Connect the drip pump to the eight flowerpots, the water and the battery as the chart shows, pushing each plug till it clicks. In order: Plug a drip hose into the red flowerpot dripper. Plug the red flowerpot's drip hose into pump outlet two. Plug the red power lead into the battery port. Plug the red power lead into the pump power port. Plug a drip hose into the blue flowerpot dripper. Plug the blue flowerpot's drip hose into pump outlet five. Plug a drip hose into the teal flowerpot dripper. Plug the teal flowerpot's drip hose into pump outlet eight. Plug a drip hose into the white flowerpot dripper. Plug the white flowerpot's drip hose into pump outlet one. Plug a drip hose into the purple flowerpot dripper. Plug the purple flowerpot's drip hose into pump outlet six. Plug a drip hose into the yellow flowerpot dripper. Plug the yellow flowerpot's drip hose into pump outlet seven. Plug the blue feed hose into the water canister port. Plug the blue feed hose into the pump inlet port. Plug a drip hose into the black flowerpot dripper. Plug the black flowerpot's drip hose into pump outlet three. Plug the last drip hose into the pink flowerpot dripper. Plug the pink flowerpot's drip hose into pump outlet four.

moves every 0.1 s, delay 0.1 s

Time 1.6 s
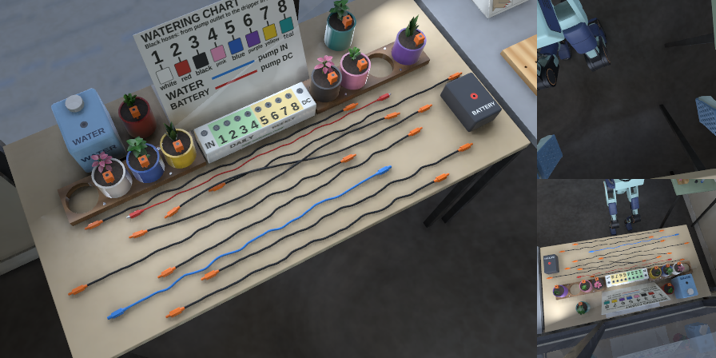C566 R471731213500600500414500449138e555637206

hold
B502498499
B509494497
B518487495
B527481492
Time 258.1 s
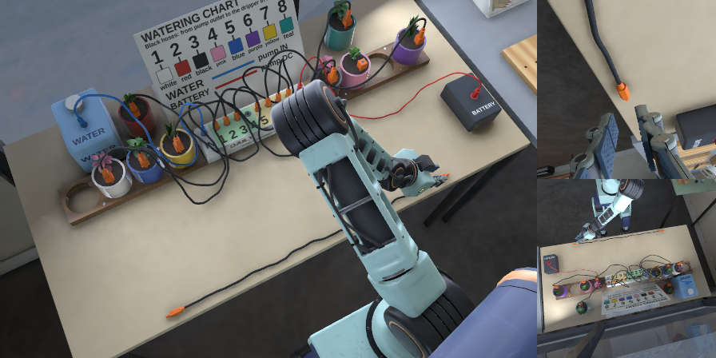C566 R602783374564571530458500591024e513658341

R506509503500499500500
R512518506500498500500
R514522507500498500500
R510520505500498500500
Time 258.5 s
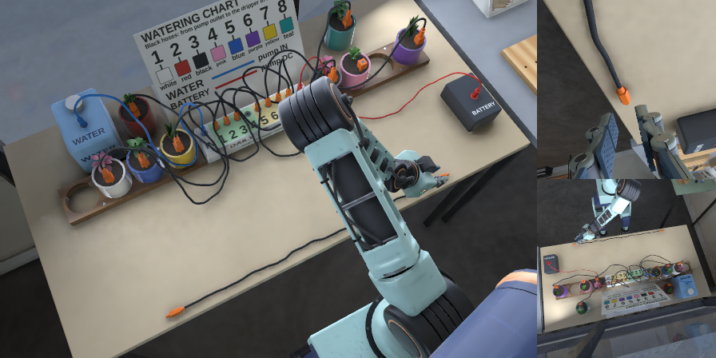C566 R605787375564571531456500590024e517661345

R505514502500498501500
R502507502500497501500
R499503503
R498501504500498500500
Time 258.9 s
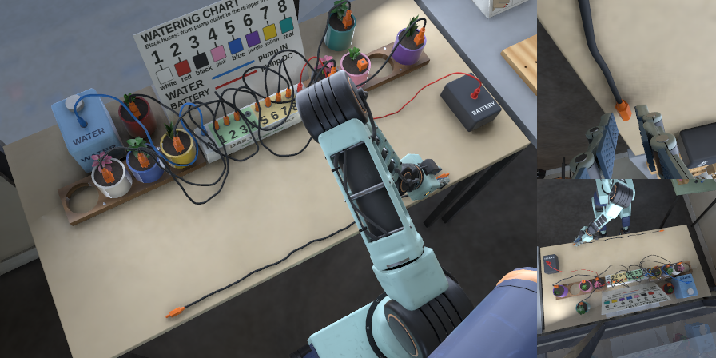C566 R607793377562571533453500589024e523665351

R498501504
R499502502500499500500
R500506500
R501508499500499500500
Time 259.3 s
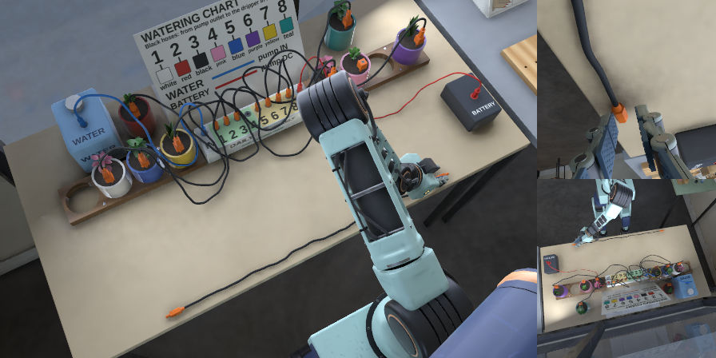C566 R607793378562571534452500588024e523666351

R501506499
hold
hold
hold
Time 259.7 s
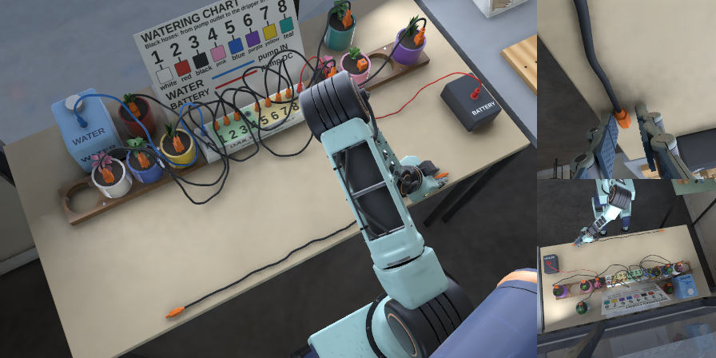C566 R607795378562571535451500587024e524667352

R500502499500500500490
R500502499500500500490
R500502499499500500490
R500502500499500500493
R500502500499500501493
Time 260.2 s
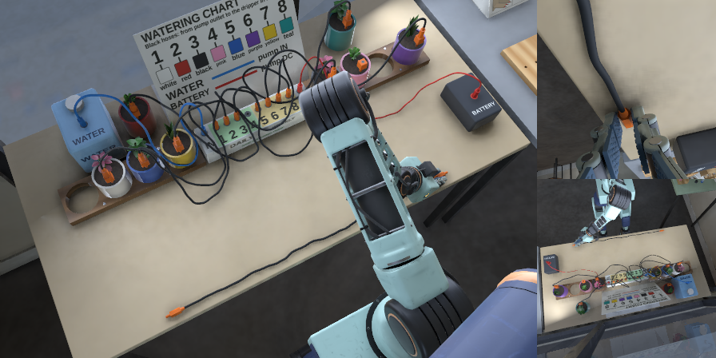C566 R607795378562570535451500587015e524668352

R500502500500500501493
hold
hold
R500501500499500500500
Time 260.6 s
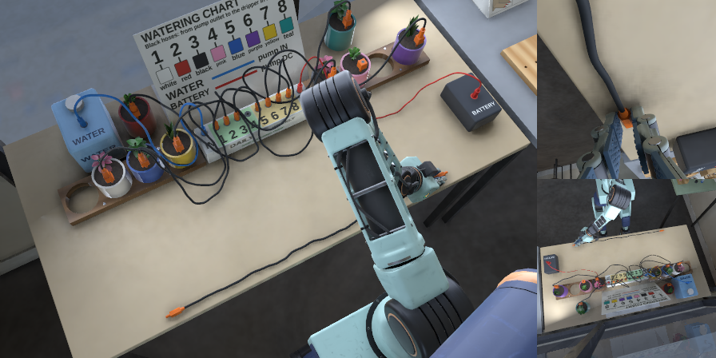C566 R607795378561571535451499587014e524667352

hold
hold
R500490500
R500476500499501501500
